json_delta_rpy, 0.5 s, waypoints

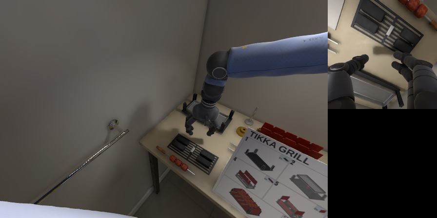R 608 116 79, -1 3 -100, -32 95 3, 64, tips 0 -49 177, 15 38 178, -15 37 178. Base. Camera 129 39 662, 63 36 -69, 50 -87 0

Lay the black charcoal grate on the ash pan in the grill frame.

{"arm": {"position": {"x": -78.0, "y": -8.1, "z": -5.5}, "rotation": {"roll": 0.5, "pitch": 0.4, "yaw": -25.2}, "grip": 0.17, "thumb": {"thumb_x": 0.0, "thumb_y": 23.6, "thumb_z": 0.1}, "index": {"index_x": 0.0, "index_y": -17.1, "index_z": 0.1}, "middle": {"middle_x": 0.0, "middle_y": -16.4, "middle_z": 0.0}}, "base": {"forward": -0.1, "left": 0.2, "turn_left": 0.0}}
